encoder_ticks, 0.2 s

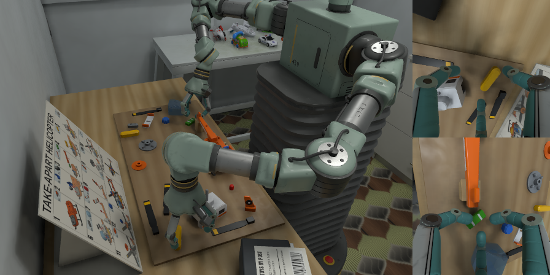R joints 92 63 -123 136 -152 60 -79, 403 -235 42, 37 24 -90, 84 -49 21, 34, tips 0 -25 133, 21 12 133, -21 12 133. L joints 72 36 -73 74 -143 112 41, 587 266 53, 0 1 -100, 75 66 1, 87, tips 0 52 147, 44 -26 147, -45 -26 147. Torso joints 356. Base. Camera 734 745 686, -31 -75 -58, -93 37 2
3099,2769,643,3596,315,2727,1147,34,0,-25,133,21,12,133,-21,12,133,2867,2454,1216,2895,424,3323,2511,87,0,52,147,44,-26,147,-45,-26,147,356,0,0,2048

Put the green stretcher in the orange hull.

3074,2761,641,3578,293,2714,1151,34,0,-25,132,20,11,132,-21,12,133,2845,2451,1223,2882,425,3297,2513,87,0,52,147,45,-26,147,-45,-26,147,356,0,0,2048
